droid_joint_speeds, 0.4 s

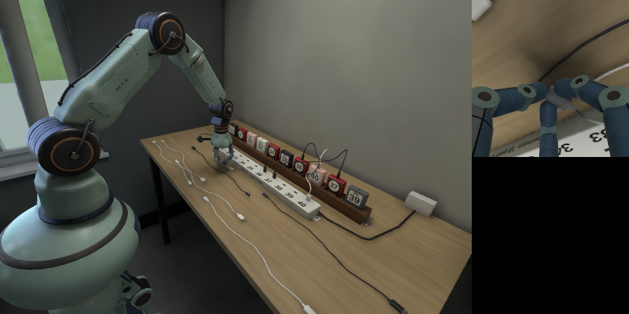R joints -13 40 98 -2 37 -15, 506 121 49, 0 0 -100, 87 49 0, 12, tips 0 -12 143, 14 5 144, -13 5 144. Torso joints 314. Base. Camera 29 -621 556, 53 70 -48, 81 -59 3

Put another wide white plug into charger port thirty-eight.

[0.03, -0.15, 0.17, 0.00, -0.02, -0.13, 1.00, 0.000, 0.000, 0.000, 0.000, 0.000, 0.000, 0.000, 0.000, 0.000, 0.000, 0.000, 0.000, 0.000]
